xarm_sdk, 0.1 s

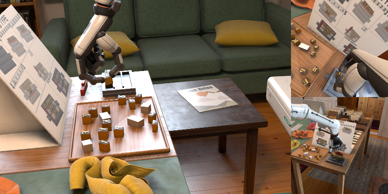R 653 -111 46, -36 -3 -93, 92 14 -36, 6, tips 25 47 155, 25 85 157, 9 64 89, -15 61 80, -31 60 72. Camera 503 997 474, 4 -91 -40, -100 -2 -5
arm.set_servo_cartesian([653.3, -111.5, 46.2, -159.1, -1.3, 98.3])
arm.set_gripper_position(38)
arm.move_thumb(24.8, 47.1, 154.7)
arm.move_index(25.1, 85.1, 157.2)
arm.move_middle(9.5, 63.9, 89.4)
arm.move_ring(-14.7, 61.2, 79.5)
arm.move_little(-31.4, 60.0, 72.3)

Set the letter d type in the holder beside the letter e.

arm.set_servo_cartesian([652.7, -113.1, 36.7, -159.2, -1.4, 99.1])
arm.set_gripper_position(0)
arm.move_thumb(25.5, 54.9, 151.6)
arm.move_index(26.1, 77.4, 153.6)
arm.move_middle(9.5, 63.1, 89.9)
arm.move_ring(-15.0, 61.7, 79.2)
arm.move_little(-30.7, 59.9, 72.3)
